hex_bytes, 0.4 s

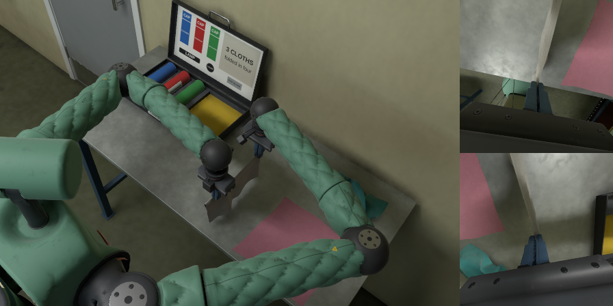R 137 1159 895, 0 100 0, -77 0 64, 2. L -4 1159 726, 1 100 0, 77 0 -64, 2. Base. Camera 1317, 3 79 61, 100 -3 0

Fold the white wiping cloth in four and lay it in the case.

8007FA7FD800800800F42800800800800800800F47800800800
